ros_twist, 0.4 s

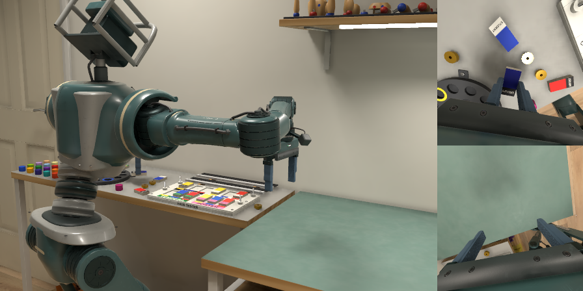R 361 -383 163, 1 -1 -100, -99 -14 0, 110. L 366 350 55, 0 0 -100, -54 -84 0, 29. Base. Camera -618 -1192 514, 66 72 -19, 74 -68 1

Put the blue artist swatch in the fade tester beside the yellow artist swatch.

right_twist: {linear: {x: 0.000, y: 0.000, z: 0.000}, angular: {x: 0.00, y: 0.00, z: 0.00}}
right_gripper: {position: 0.110}
left_twist: {linear: {x: 0.085, y: -0.207, z: 0.070}, angular: {x: -0.01, y: 0.01, z: 0.74}}
left_gripper: {position: 0.020}
cmd_vel: {linear: {x: 0.000, y: 0.000}, angular: {z: 0.000}}
